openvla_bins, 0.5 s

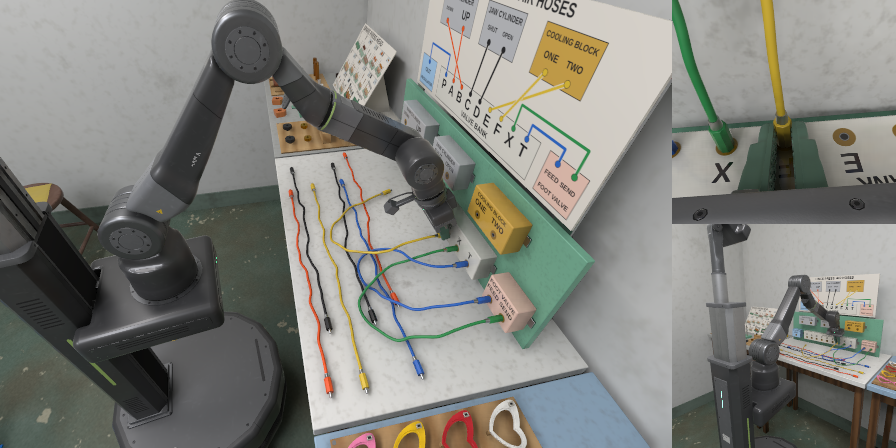R 256 19 819, 41 61 68, -20 -66 72, 12. Base. Camera 1439, 0 -74 -68

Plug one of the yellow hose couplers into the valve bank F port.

128 128 127 129 130 126 57 128 128 128
